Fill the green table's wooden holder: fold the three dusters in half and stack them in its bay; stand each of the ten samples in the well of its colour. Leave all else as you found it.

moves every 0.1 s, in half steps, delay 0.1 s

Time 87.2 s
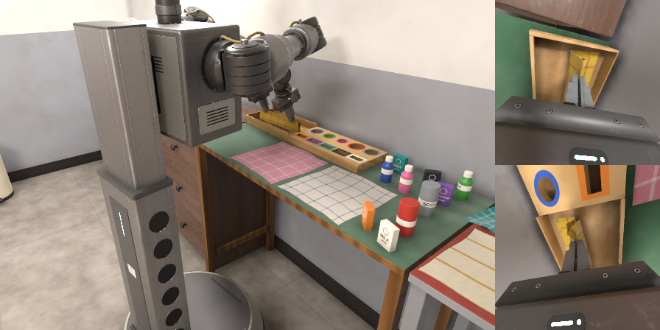C527 R545626596530593522425537445002e545535530 L520626631530593522575462554002e446530626

R482528486496500505500 L482524486496500505500
R482526486496502505500 L482526486496500505500
R482526486495500503500 L481528487496500505500
R484524487495500503500 L482526488496500505500
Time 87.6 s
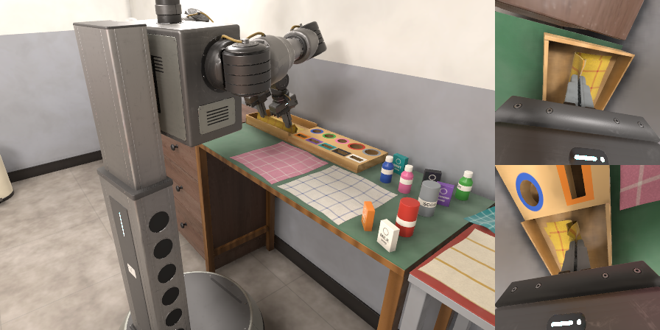C527 R541631594528594520424534445002e545539530 L516631628527594520576466555002e446532626

R485522489496500505500 L485520489
R489514491 L489514491
R495508493 L494508495498500501500
hold
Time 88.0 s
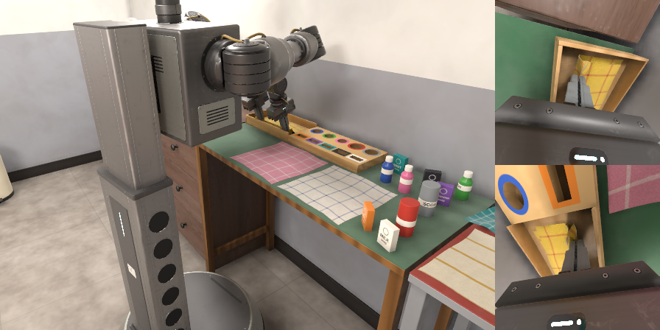C527 R538634592525595519423531444002e545541530 L513635626526595519577468556002e446535626

hold
hold
R498502497496500505500 L497500500497498507500
R495502496493500510500 L496502498494498512500
R495504496489500513500 L495502496492500513500
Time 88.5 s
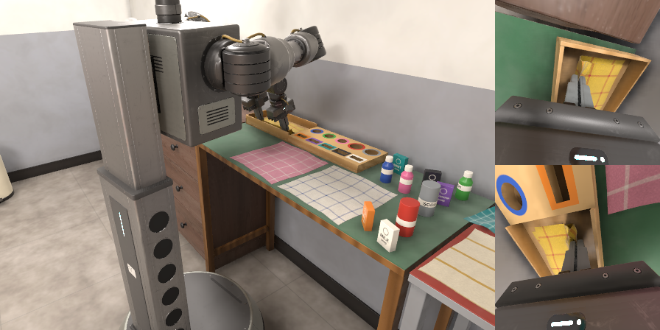C527 R538635592523596517423529444002e545542530 L513635626523596517577471557002e447535626

R495504496489500513512 L495502496492500513512
L495502496494500509500
hold
hold
